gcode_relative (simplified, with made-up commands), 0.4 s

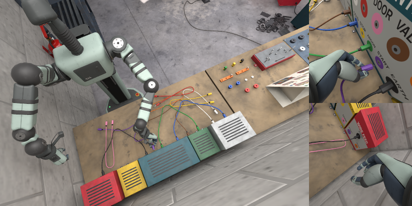R 492 -283 317, -40 -20 -89, 90 8 -42, 12, tips 12 22 104, 13 56 105, 5 37 63, -8 34 56. L 628 140 61, 61 -37 -70, 1 -88 47, 3, tips 13 -29 104, 13 -51 105, 6 -37 52, -8 -37 46. Base. Camera 732 197 1092, -35 8 -93, 41 91 -8

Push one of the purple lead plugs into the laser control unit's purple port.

T1 G91 G1 X0.0 Y0.0 Z0.0 A0.0 B0.0 C0.0 S12.6
T2 G91 G1 X3.9 Y0.9 Z1.2 A0.0 B0.0 C0.0 S0.0
